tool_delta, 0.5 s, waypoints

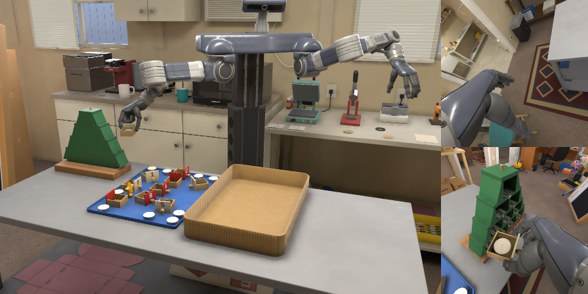R -401 466 1651, -2 87 -50, -100 1 6, 31, tips 15 15 124, 15 77 125, 6 45 63, -10 43 56, -22 42 51. L 735 294 1588, 0 100 0, -32 0 95, 96, tips 15 12 123, 21 -106 124, 4 -106 125, -13 -107 122, -28 -104 102. Base. Camera 629, 0 32 95, 100 0 0

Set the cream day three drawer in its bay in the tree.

R497564482485500525485t504535490i505465489m500500500r500500500l500500500 L500500500 B500500500
